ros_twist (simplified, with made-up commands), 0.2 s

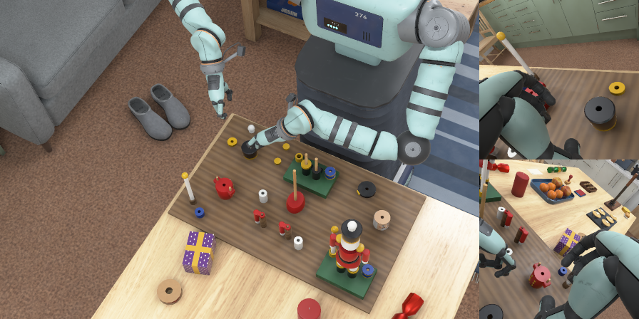R 397 -228 252, -7 25 -96, 95 30 1, 27, tips 13 12 91, 13 66 92, 5 37 63. L 379 -132 121, -21 -24 -95, -77 63 1, 31, tips 13 -9 91, 13 -70 91, 5 -37 62. Base. Camera 1243 452 1755, -41 -32 -85, -50 86 -9

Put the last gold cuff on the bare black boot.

right_twist: {linear: {x: -0.011, y: -0.056, z: 0.039}, angular: {x: 0.02, y: -0.02, z: 0.15}}
right_gripper: {position: 0.027}
right_thumb: {thumb_x: 0.000, thumb_y: 0.000, thumb_z: 0.000}
right_index: {index_x: 0.000, index_y: 0.000, index_z: 0.000}
right_middle: {middle_x: 0.000, middle_y: 0.000, middle_z: 0.000}
left_twist: {linear: {x: -0.011, y: -0.258, z: -0.059}, angular: {x: -0.04, y: 0.05, z: -0.25}}
left_gripper: {position: 0.031}
left_thumb: {thumb_x: 0.000, thumb_y: 0.000, thumb_z: 0.000}
left_index: {index_x: 0.000, index_y: 0.000, index_z: 0.000}
left_middle: {middle_x: 0.000, middle_y: 0.000, middle_z: 0.000}
cmd_vel: {linear: {x: 0.000, y: 0.000}, angular: {z: 0.00}}
